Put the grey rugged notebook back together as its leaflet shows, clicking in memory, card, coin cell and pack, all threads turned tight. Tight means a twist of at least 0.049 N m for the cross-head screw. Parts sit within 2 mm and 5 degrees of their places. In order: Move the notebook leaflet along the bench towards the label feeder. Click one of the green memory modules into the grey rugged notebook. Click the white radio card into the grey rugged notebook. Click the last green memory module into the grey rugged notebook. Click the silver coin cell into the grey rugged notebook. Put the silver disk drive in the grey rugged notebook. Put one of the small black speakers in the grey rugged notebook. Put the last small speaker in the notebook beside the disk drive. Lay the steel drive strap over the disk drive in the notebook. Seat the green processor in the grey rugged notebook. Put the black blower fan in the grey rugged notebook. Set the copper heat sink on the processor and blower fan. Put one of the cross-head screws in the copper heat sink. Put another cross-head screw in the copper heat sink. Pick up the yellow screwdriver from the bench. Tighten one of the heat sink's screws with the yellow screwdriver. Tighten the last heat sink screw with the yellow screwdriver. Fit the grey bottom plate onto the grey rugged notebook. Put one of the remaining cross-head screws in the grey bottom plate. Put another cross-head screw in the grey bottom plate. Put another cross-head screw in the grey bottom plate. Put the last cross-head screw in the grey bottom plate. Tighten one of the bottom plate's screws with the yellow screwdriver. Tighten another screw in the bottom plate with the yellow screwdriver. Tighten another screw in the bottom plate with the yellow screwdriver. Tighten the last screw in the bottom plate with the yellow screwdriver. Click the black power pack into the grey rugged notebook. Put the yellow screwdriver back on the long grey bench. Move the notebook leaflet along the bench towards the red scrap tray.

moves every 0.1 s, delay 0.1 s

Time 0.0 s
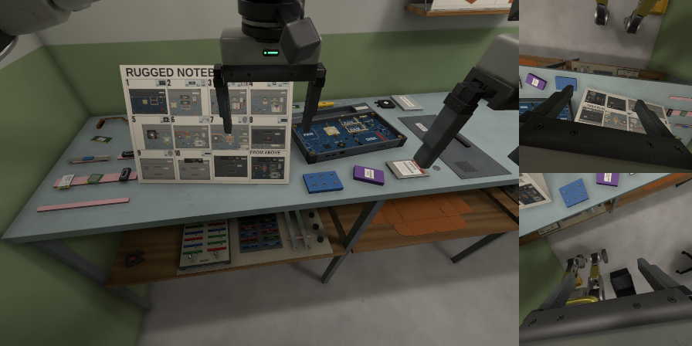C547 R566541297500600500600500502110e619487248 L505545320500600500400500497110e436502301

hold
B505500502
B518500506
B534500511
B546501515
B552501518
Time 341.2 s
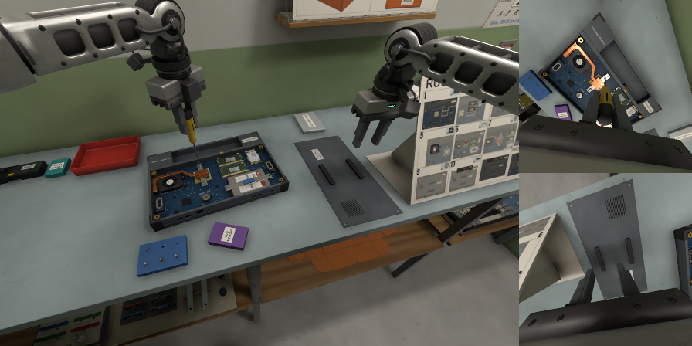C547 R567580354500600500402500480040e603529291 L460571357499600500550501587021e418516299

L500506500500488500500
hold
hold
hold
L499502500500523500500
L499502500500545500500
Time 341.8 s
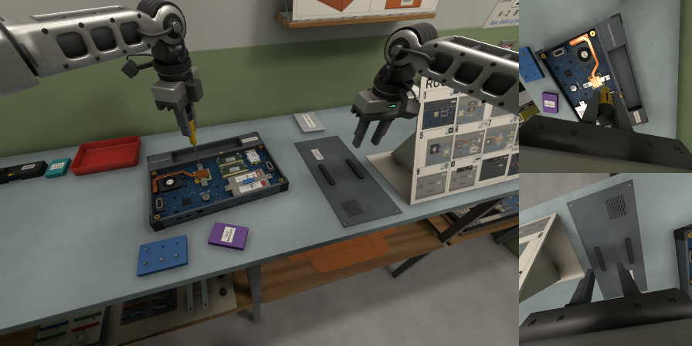C546 R567580354500600500402500480040e603529291 L460572357498600500523500597021e418517299

L499502501500554500500
L499502501500556500500
L500502501500556501500
L500502501501556501500
L500502502501556500500
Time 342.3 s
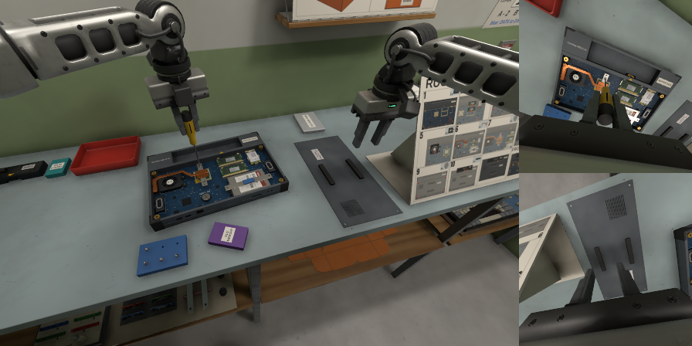C546 R567580354500600500402500480040e603529291 L460572357499600500587500549021e418518299

L500502502501555500500
L501502502501555500500
L501502502501556500500e498498498
L501502502501556499500
L501502502501556499500
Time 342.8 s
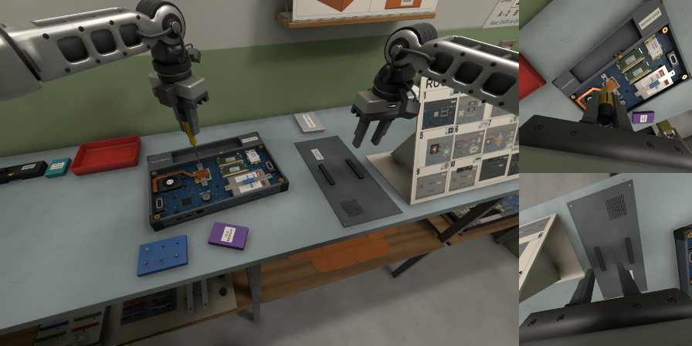C546 R567580354500600500402500480040e603529292 L460572357499600500588501452021e418518299

L502502501501556499500
L502502501501556499500
L502502500501556498500
L501502500501556498500
L502502500500556498500
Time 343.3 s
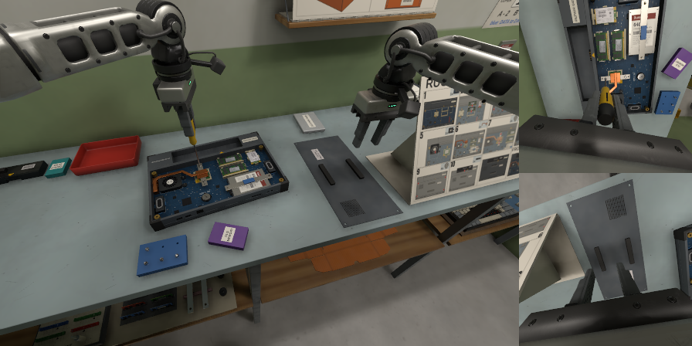C546 R567580354500600500402500480040e603529292 L460572357500600500505500400021e418519299

L502502500500555499500
L502502499500555499500
L500502499499556499500
L499502499499556499500
L499502499499556500500
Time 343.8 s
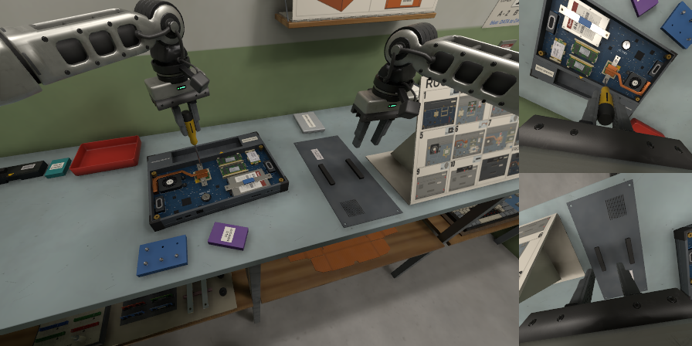C546 R567580354500600500402500480040e603529291 L460572357501600500418501443021e417520299

L499502499500556500500
L499501499500552500500
L499499500500533500500
L500496500500509500500
L500495500500479501500e501494500
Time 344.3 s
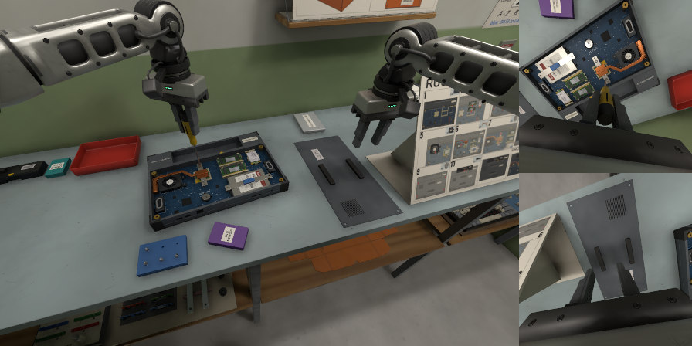C547 R567580354500600500402500480040e603529291 L460572356501600498407501538021e417521299

L501497500500457501500e501493500
L501500501500447500500
L501500501500446499500
L500499501500445500500
L501499501500445500500
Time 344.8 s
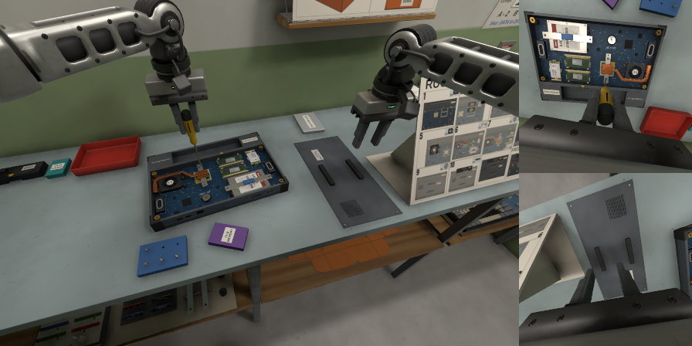C547 R567580354500600500402500480040e603529291 L460571356501600499403501478021e417519299

L501500501500446500500
L500500501500446500500
L499500501500445500500
L500500501500445500500
L500500500500445500500
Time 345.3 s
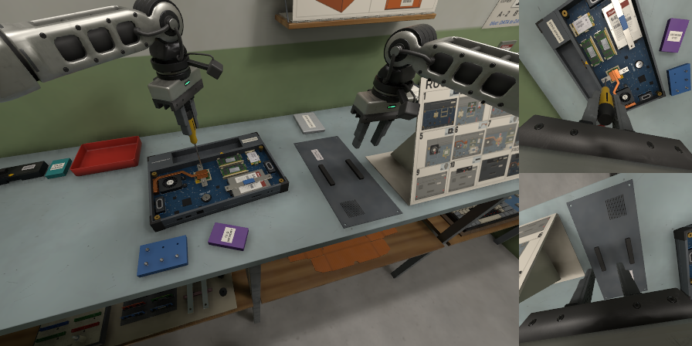C547 R567580354500600500402500480040e603529291 L461571357502600500477501403021e417519299

L500500500500445500500
L499500501500445500500
L499500501500446500500
L500500500500446501500
L500500500500445501500
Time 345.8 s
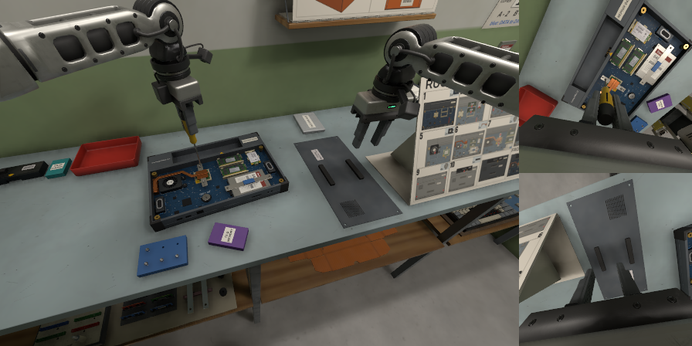C547 R567580354500600500402500480040e603529291 L460571357501600501571500430021e417519299

L499500500500445500500e501495500
L498500500500445500500
L499499499500445500500
L500499499500446500500
L499500499500446500500
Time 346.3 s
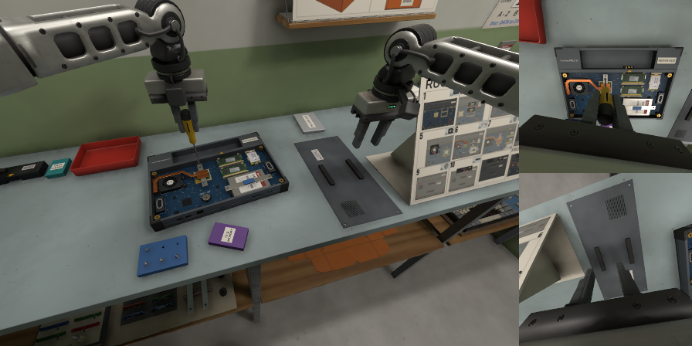C547 R567580354500600500402500480040e603529291 L460571357499600501597501524021e418517299

L499500499500445500500
L499500499500445500500
L500500500500449500500
L500503500500468500500
L500506500500488500500
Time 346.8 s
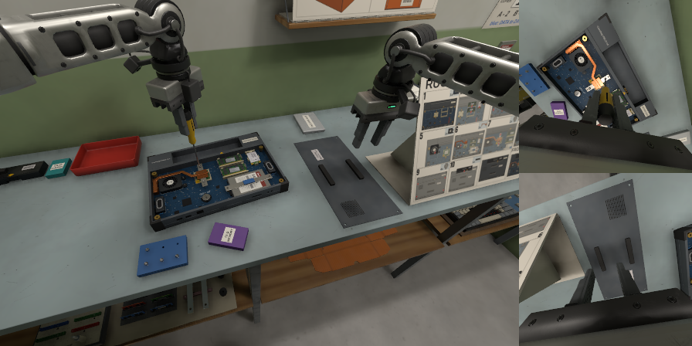C547 R567580354500600500402500480040e603529291 L459571357499600500533501594021e418516299

hold
hold
hold
L500502500499523501500
L500502500499545501500
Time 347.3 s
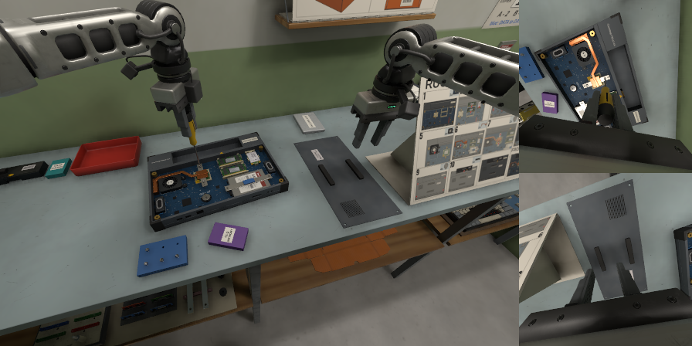C547 R567580354500600500402500480040e603529291 L460572357499600500526500596021e418517299

L500502500500554501500
L499502501500556500500
L499502501500556500500
L500502501500556501500
L500502501501556501500
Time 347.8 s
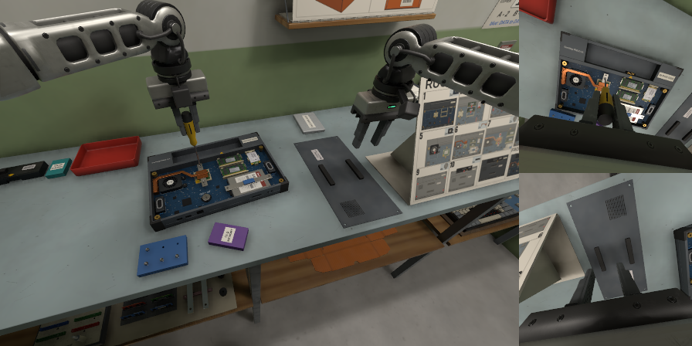C546 R567580354500600500402500480040e603529291 L460572357500600500595500531021e418518299

L500502501501556500500
L500502502501555500500
L501502502501555500500e499498499
L501502502501556500500
L501502501502556499500
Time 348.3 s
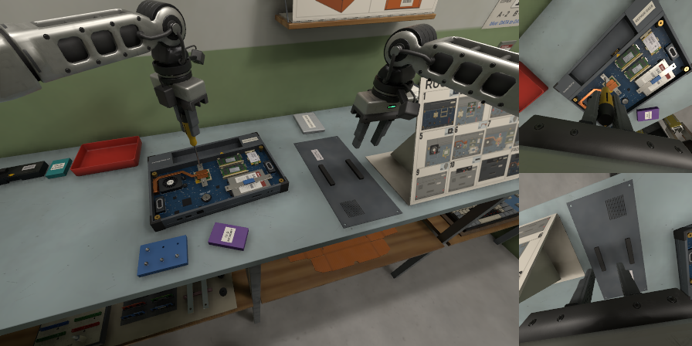C546 R567580354500600500402500480040e603529292 L460573357500600500582500443021e418519299

L501502501502556499500
L501502501501556499500
L502502501501556499500
L502502501501556498500
L502502501501556498500
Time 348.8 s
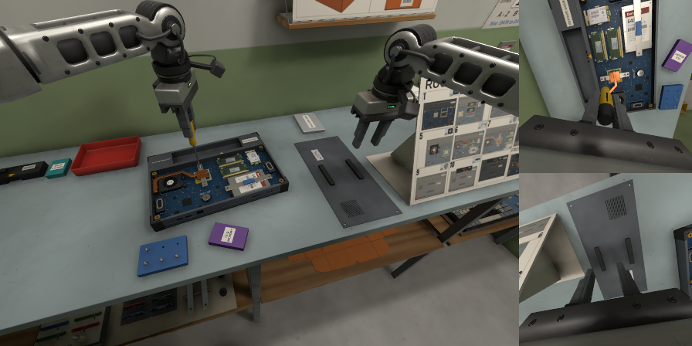C546 R567580354500600500402500480040e603529292 L460573357500600500495500400021e417519299

L502502501500556498500
L502502500500556498500
L502502500500556498500
L502502499500556498500
L502502499500556498500
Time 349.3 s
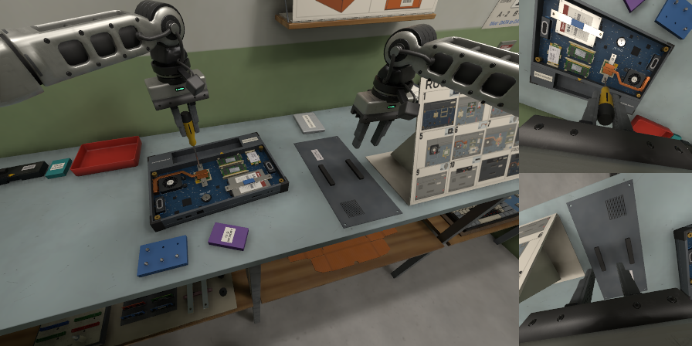C546 R567580354500600500402500480040e603529291 L460573357500600499408500461021e417520299

L502502499499556498500
L502501500499553499500
L502499499499534499500
L502496499499509499500
L502495499499480499500
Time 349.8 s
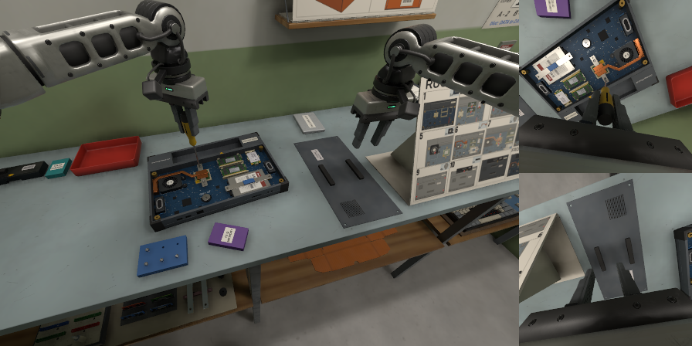C547 R567580354500600500402500480040e603529291 L460573357499600499408499538021e417521299

L503496499499458499500
L501499500500448500500e499496499
L500501500500446500500
L500500500500445500500
L501500501501445500500
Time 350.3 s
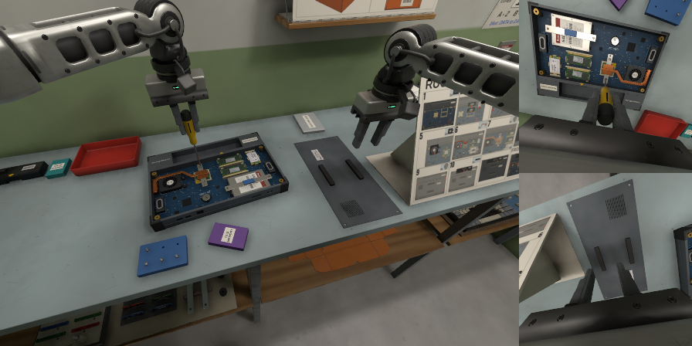C547 R567580354500600500402500480040e603529291 L460572356501600499409500459021e417520299

L501499501501445500500
L500500501500445500500
L500500501500446500500
L500500501500446500500
L500499501500445500500
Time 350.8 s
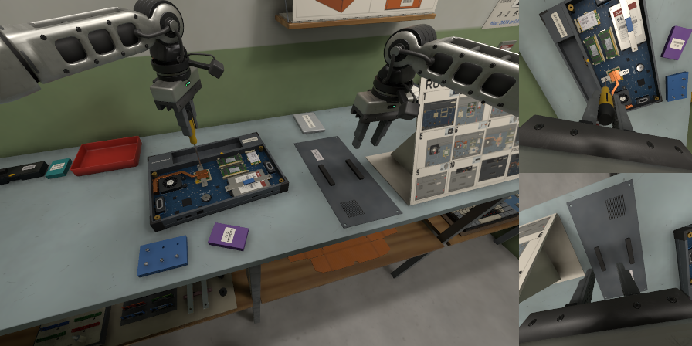C547 R567580354500600500402500480040e603529291 L461572357501600500487501401021e417519299

L500500501500445500500
L500500501500445500500e500495499
L499500501501445500500
L499499500501446500500
L499500500500446500500
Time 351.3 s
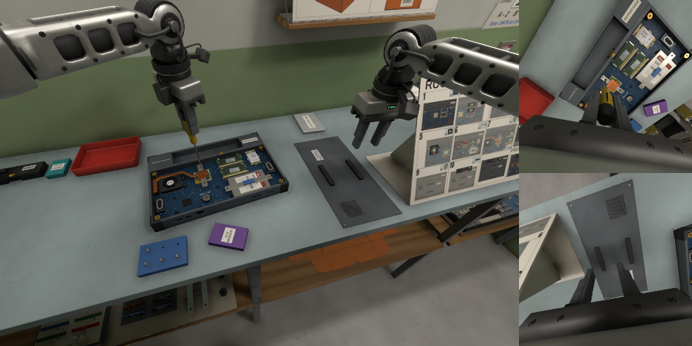C547 R567580354500600500402500480040e603529291 L460572357500600502571501430021e417518299

L499500500500445500500
L500500500500445500500
L499500499500445500500
L499500499500445500500
L499500499500445500500
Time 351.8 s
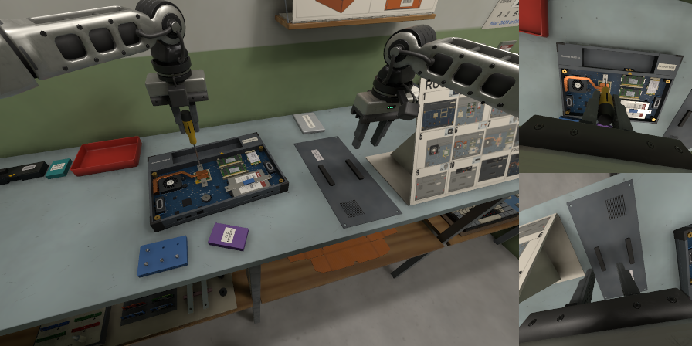C547 R567580354500600500402500480040e603529291 L460572357499600501594501533021e417518299

L500499500500446500500
L500499500500446500500
L499500499500449500500e501496500
L499503499500467500500
L500506500
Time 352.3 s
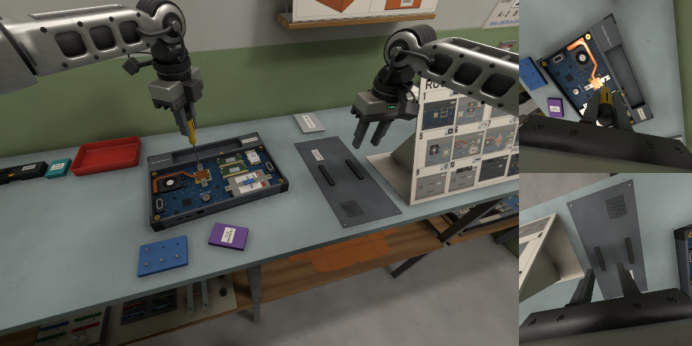C547 R567580354500600500402500480040e603529291 L459572357498600500527501596021e418516299

L500505500
hold
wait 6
L500501500
L501497500499501501500
hold
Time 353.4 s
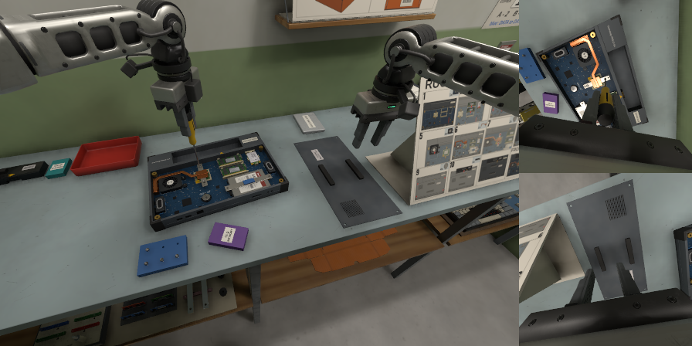C546 R567580354500600500402500480040e603529291 L459572357498600500523501597021e418516299

L500499500500500499500
L500502500
L500503500
L500504500
L500504500
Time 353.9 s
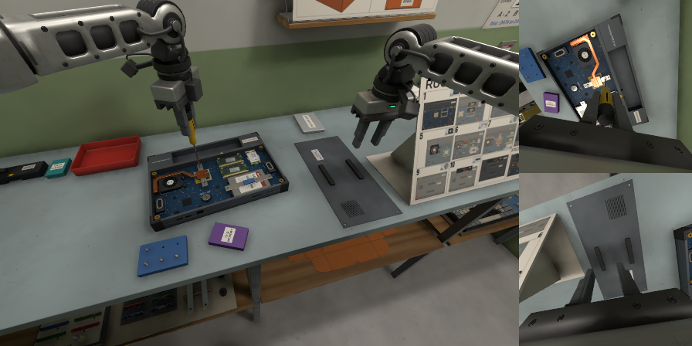C547 R567580354500600500402500480040e603529291 L460572357499600499523501597021e418516299

L500503500
hold
L500502500
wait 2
L500502500500522500500
L500502500500545500500
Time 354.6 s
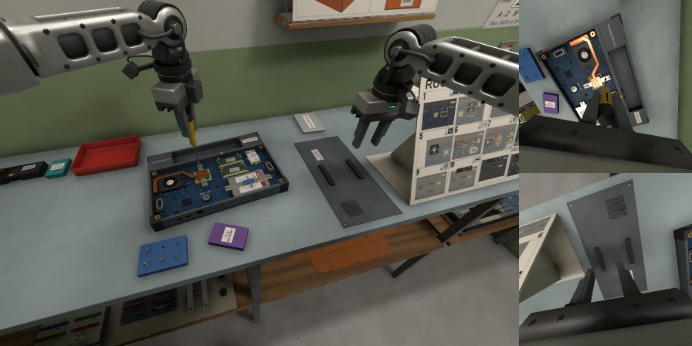C546 R567580354500600500402500480040e603529291 L460573357498600499523501597021e418517299

L500502501500554500500
L500502501500555499500
L500502501500555499500
L500502501500555500500
L501502501501556500500
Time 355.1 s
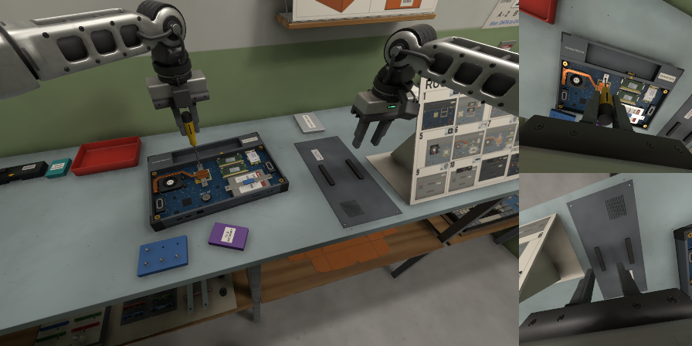C546 R567580354500600500402500480040e603529291 L460573357499600500595501531021e418518299

L501502501501556500500
L501502501501555499500
L501502501500555499500
L501502501500556499500
L502502501501556499500
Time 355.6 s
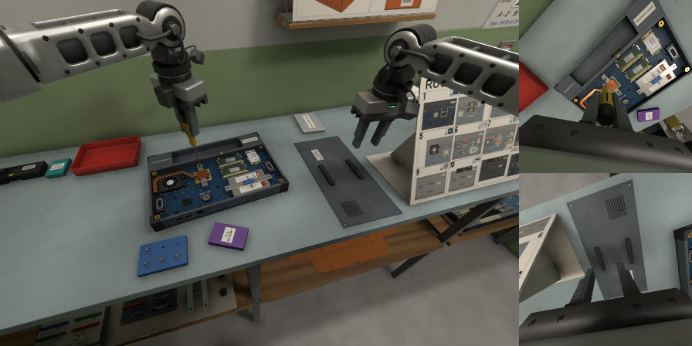C546 R567580354500600500402500480040e603529291 L460573357500600501576501435021e417519299

L502502500501556499500e498498499
L502502500501556499500
L502502500500555499500
L501502500500555499500
L501502500500556498500
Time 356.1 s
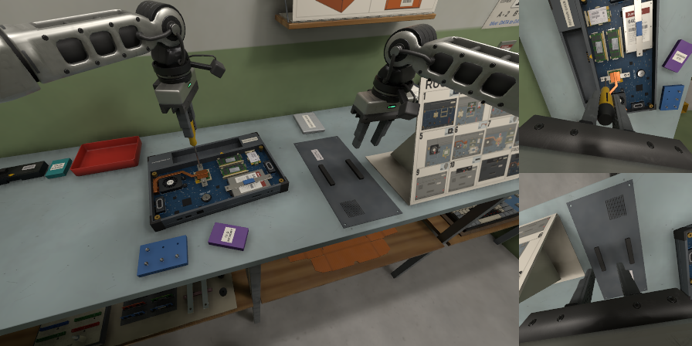C546 R567580354500600500402500480040e603529291 L460573357500600500485500401021e417519299

L501502500500556498500
L502502500500556499500
L502502499500556499500
L501502499500555499500
L500502499499555499500
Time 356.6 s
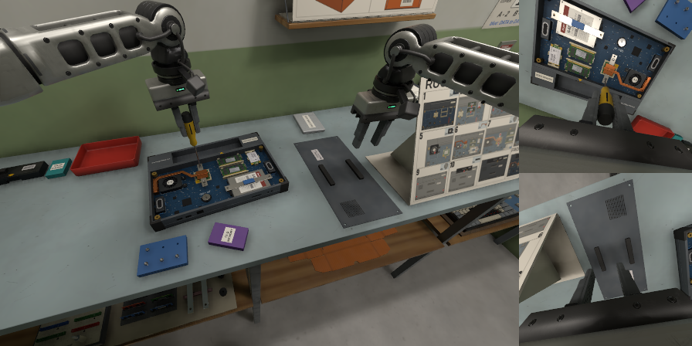C547 R567580354500600500402500480040e603529291 L460573357500600500408500461021e417520299

L499502500499556499500
L500501500499552500500
L500499500500533500500
L500496500500509500500
L500495500500480500500
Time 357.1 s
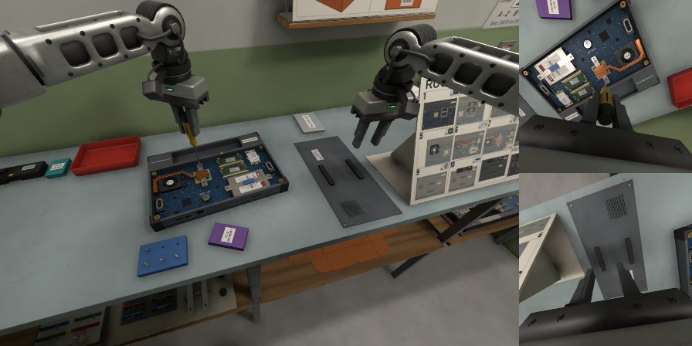C547 R567580354500600500402500480040e603529291 L460573356500600498407500538021e418521299

L501497500500457500500
L501500500500447500500
L501500500500445500500
L501500500500445500500e498495498
L501500501500446500500
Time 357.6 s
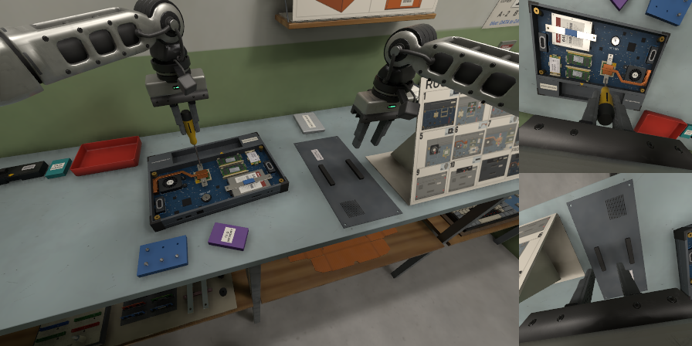C547 R567580354500600500402500480040e603529291 L460572356501600499405500468021e417520299

L500500501500446500500
L500500501500445500500
L500499501501445500500
L500499501501445500500
L500500501500445500500
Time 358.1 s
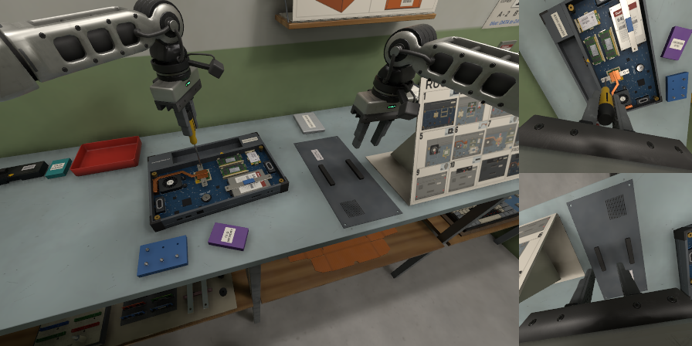C547 R567580354500600500402500480040e603529291 L461572357501600501487501401021e417519299

L500500501500446500500
L500500500500446500500
L499500500500445500500
L499500500500445500500
L499500500500445500500
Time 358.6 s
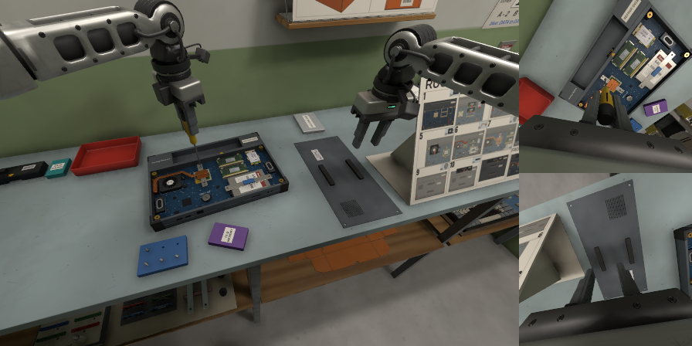C547 R567580354500600500402500480040e603529291 L460572357500600501578501437021e417518299

L499500500500445500500
L499500500500446500500
L500500500500446500500e502494500
L500500500500445500500
L499499499500445500500
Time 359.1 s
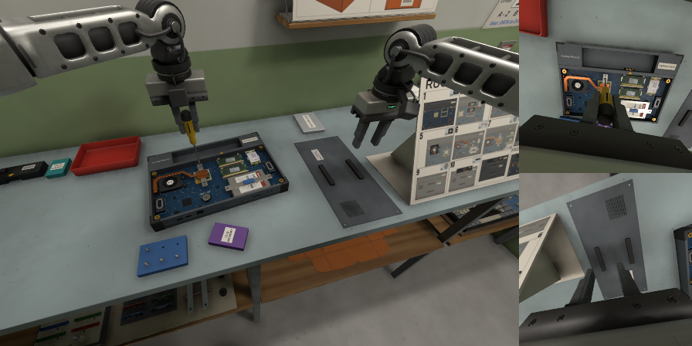C547 R567580354500600500402500480040e603529291 L460572357499600501594501533021e418517299

L499500499500445500500
L499500499500445500500
L500500499500449500500
L500503500500468500500
L500505500
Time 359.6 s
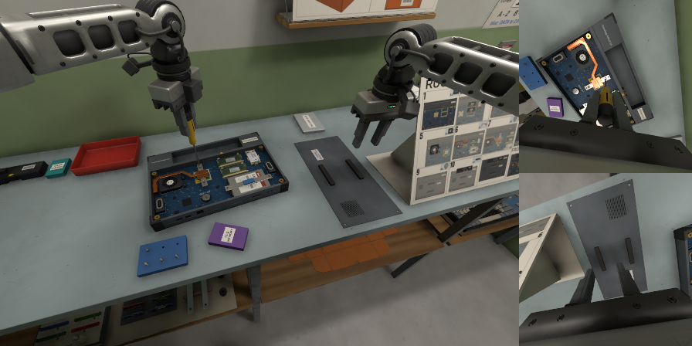C547 R567580354500600500402500480040e603529291 L460572357499600500527501596021e418516299

L500504500500498500500
L500502500
hold
hold
L500502500500523500500
L500502501500545500500
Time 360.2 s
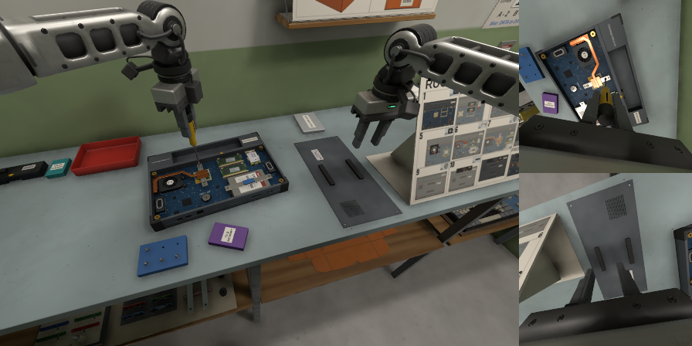C546 R567580354500600500402500480040e603529291 L460573357499600500523500597021e418516299

L500502501500554500500
L500502501500555500500
L500502501500556500500
L501502501500556500500
L501502501500555500500
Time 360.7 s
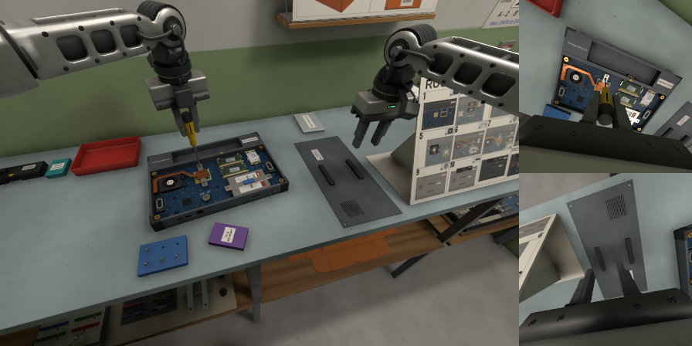C546 R567580354500600500402500480040e603529291 L460573357499600501591501540021e418517299

L501502501500555500500
L501502501501556499500
L501502501501556499500
L501502501501556499500
L501502501501556499500
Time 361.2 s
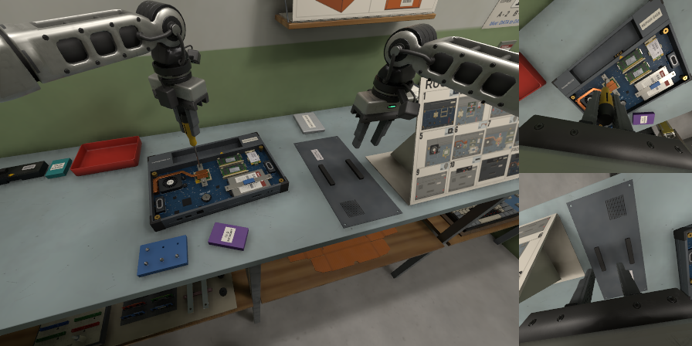C546 R567580354500600500402500480040e603529292 L460573357499600501588501453021e417519299

L501502501501556499500
L502502500501556499500e499498500
L502502500501556499500
L502502500500553499500
L502502500500535499500
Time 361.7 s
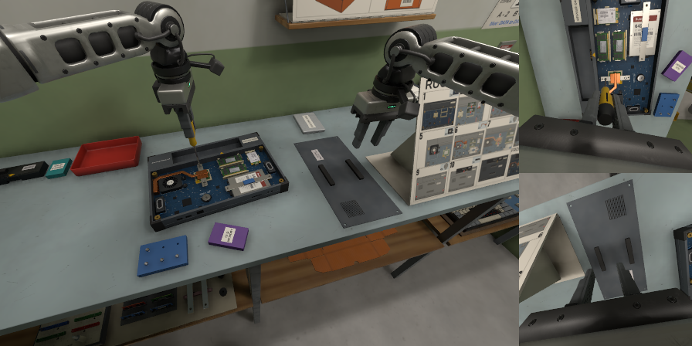C546 R567580354500600500402500480040e603529292 L460573357501600500498500400021e417519299

L502502500501515499500
hold
hold
R496507502500499500540 L502501501500496500500
R491515504500498500540 L502501501500488500500
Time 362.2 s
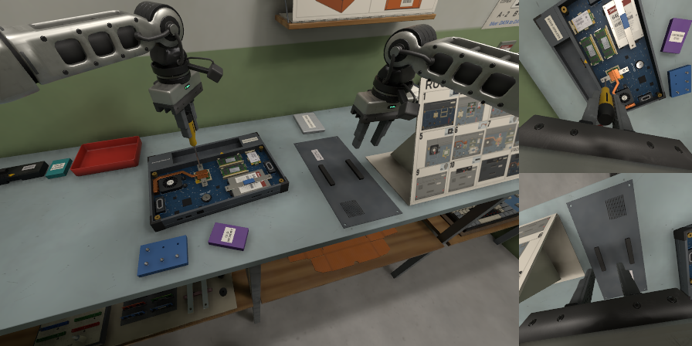C546 R567580354500600500402500480040e603529291 L460573357501600500470500405021e417519299

R487525505500497500540 L501501501501484499500
R485531505500497500530 L500500500501484499500
R488531505500497500500 L500498500500490499500
R492527503 L501495500
R497522501 L501487498
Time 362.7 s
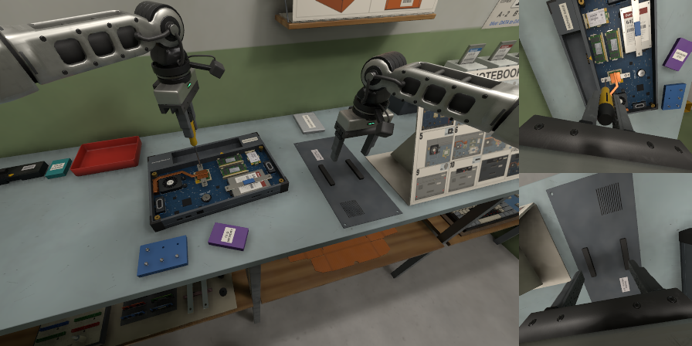C547 R561593356500600500403500475080e598534294 L460573357501600501492501400021e417519298

R499517500 L501481495500502500500
R500512500 L503476485500505500500
R500508500 L505475473500510500500
L507478459500515500500
L510482449499519500500
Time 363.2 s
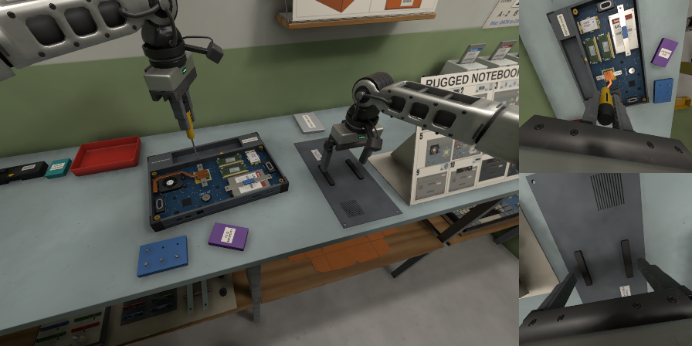C547 R560602357500600500403500475110e597538295 L462563351502600501485501401021e413514296

L510486447499519500500
L509489452499518500500
L507492465499513500500
L504495478499508500500
L502497489499504500500
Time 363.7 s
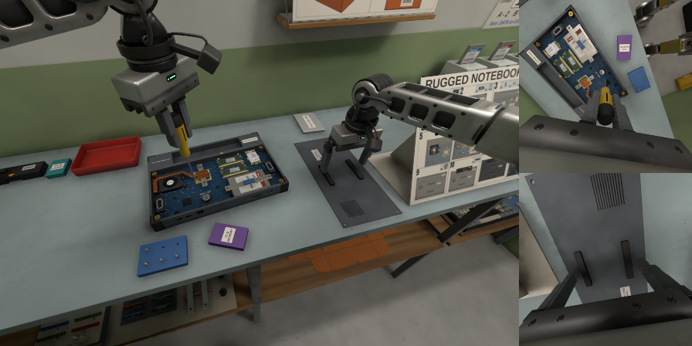C547 R560602357500600500403500475110e597538295 L466556327502600501456501410021e404512290

hold
hold
hold
R500503500
R500506501
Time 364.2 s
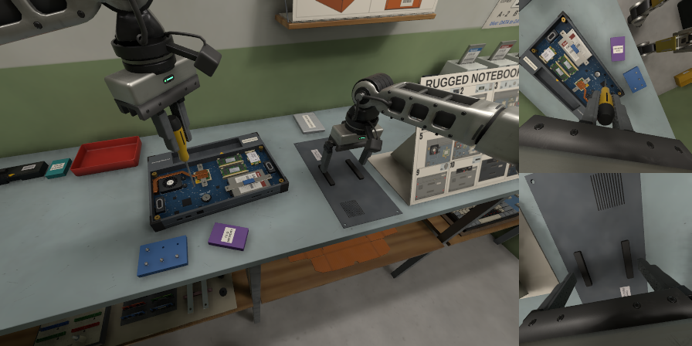C547 R560602357500600500403500475110e597538295 L467555323502600500452501412021e403511290

R500510501
R500512501
R500511500
R500509500
R500507500
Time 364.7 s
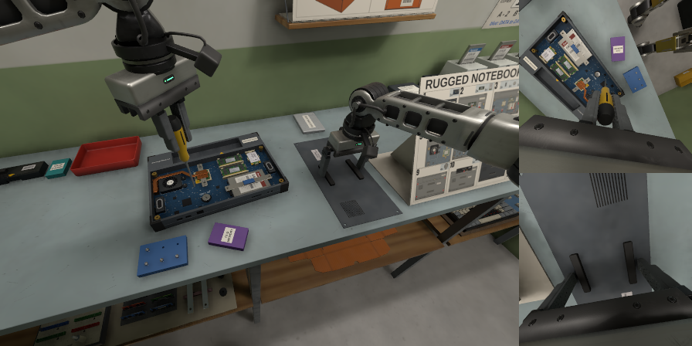C547 R560607357500600500403500475110e596540295 L467555323502600500452501412021e403511290

R500504500
hold
R500500500500500500460
R500500500500500500460
R500500500500500500460
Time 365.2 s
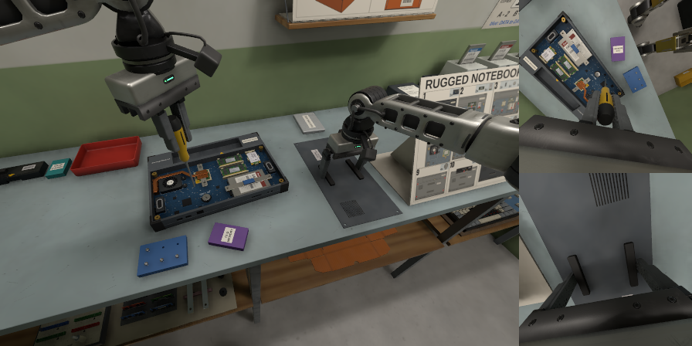C547 R560608357500600500403500475104e595541295 L467555323502600500452501412021e403511290

R500501500500500500490
R500501500500500500490
R500501500500500500490
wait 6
R500494500 L500493500
R500487500 L500487500500499500500
R499474500501501500500 L501489500
R497465498500503500500
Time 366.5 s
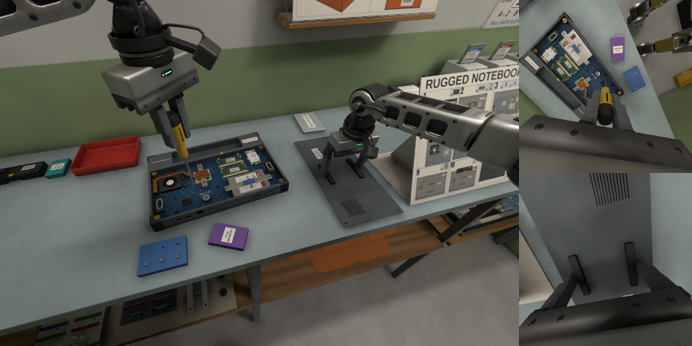C547 R560606357500600500403500475104e596540295 L467552323502600500452501412021e404510290

R491463493500511500500
R482468485500520500500
R471476475500531500500
R463483469499540500500
R461487466499545500500
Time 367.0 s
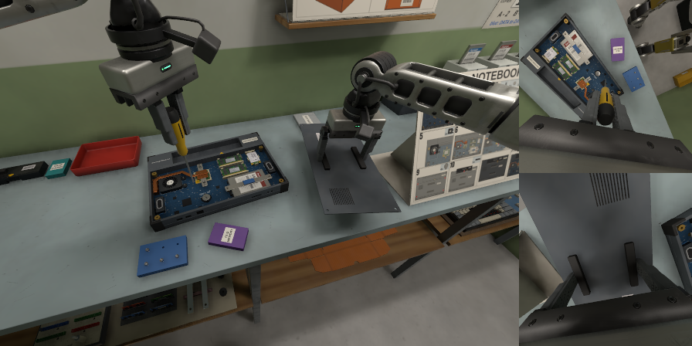C547 R553589351500600501400500504104e598534294 L467551323502600500453500412021e404510290

R464488466499547500500
R472488468500548501500e496497503
R478489470500547501500e499496501
R484489472499544500500
R487490476499540500500
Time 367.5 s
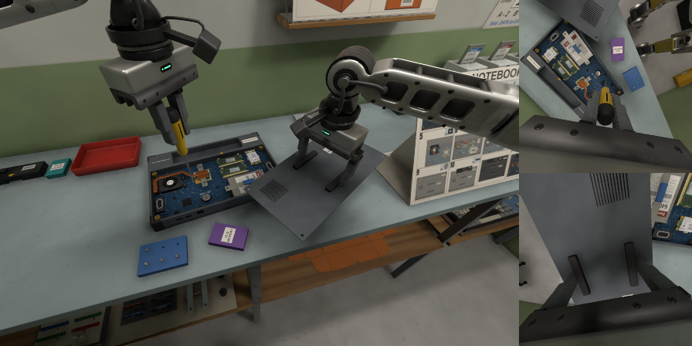C547 R537583335500600501432500573104e597533295 L467551323502600500453500412021e404510290

R491493482499530500500
R494495489500519501500
R497497495500510501500
R499499498
hold
